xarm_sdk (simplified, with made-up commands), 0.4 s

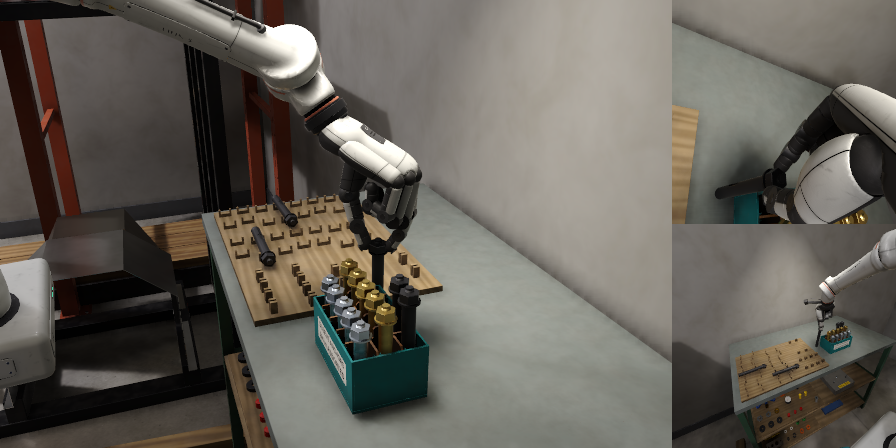R 672 -220 157, -7 -4 -100, 82 -57 -3, 7, tips 22 45 176, 23 85 178, 9 62 91, -14 58 81, -31 59 73. Base. Camera 284 -982 553, 35 85 -40, 92 -39 -3
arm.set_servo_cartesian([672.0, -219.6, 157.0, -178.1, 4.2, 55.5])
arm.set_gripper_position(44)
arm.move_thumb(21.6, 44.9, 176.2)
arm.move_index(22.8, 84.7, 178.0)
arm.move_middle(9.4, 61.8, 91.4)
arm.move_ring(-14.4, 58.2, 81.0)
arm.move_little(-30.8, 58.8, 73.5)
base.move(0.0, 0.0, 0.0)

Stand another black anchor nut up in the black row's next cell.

arm.set_servo_cartesian([681.0, -196.3, 173.8, -180.8, 12.0, 55.4])
arm.set_gripper_position(0)
arm.move_thumb(23.6, 58.9, 172.2)
arm.move_index(24.4, 71.9, 174.0)
arm.move_middle(9.4, 64.1, 88.7)
arm.move_ring(-14.2, 59.7, 80.4)
arm.move_little(-30.2, 58.9, 73.1)
base.move(0.0, 0.2, 0.0)
